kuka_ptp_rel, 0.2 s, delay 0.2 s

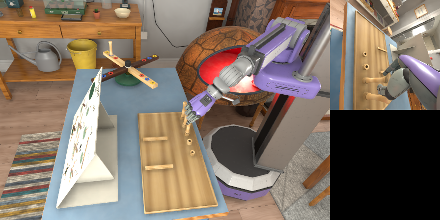R joints -60 85 20 -21 -45 -5, 426 506 103, 36 -16 -92, 41 91 0, 13, tips 15 25 122, 15 70 123, 6 36 87, -8 31 78, -18 32 71. Torso joints 640. Camera 427 1177 730, 13 -73 -67, -97 -24 8

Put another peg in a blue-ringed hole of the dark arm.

PTP_REL {A1 0.04, A2 -0.12, A3 0.3, A4 -0.02, A5 0.13, A6 0.02}
GRIP(4.3)
SET_thumb({thumb_x 0.1, thumb_y 1.7, thumb_z 0.0})
